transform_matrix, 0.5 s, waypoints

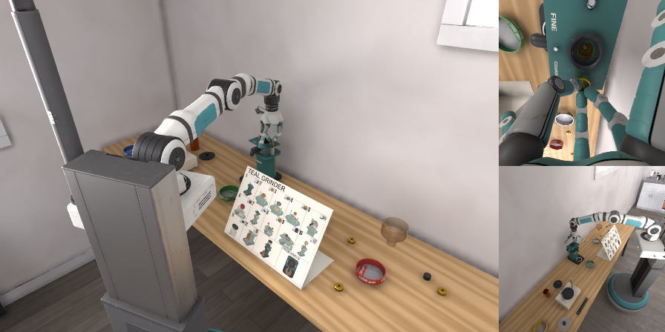R 803 -65 244, -1 0 -100, 18 -98 0, 7, tips 0 -12 147, 112 -37 129, 7 9 146, -7 9 147, -113 -37 129. Base. Camera -613 -573 983, 79 35 -51, 39 -92 -4
matrix: 0.983 0.183 -0.007 0.803 0.183 -0.983 0.001 -0.065 -0.007 -0.002 -1.000 0.244; gripper: 0.007; thumb: 0.000 -0.012 0.147; index: 0.112 -0.037 0.129; middle: 0.007 0.009 0.146; ring: -0.007 0.009 0.147; little: -0.113 -0.037 0.129
base: 0.000 0.000 0.000

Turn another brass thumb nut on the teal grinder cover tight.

matrix: 0.347 0.938 -0.007 0.803 0.938 -0.347 -0.002 -0.066 -0.004 -0.006 -1.000 0.245; gripper: 0.006; thumb: 0.000 -0.011 0.147; index: 0.113 -0.037 0.129; middle: 0.006 0.009 0.146; ring: -0.006 0.009 0.146
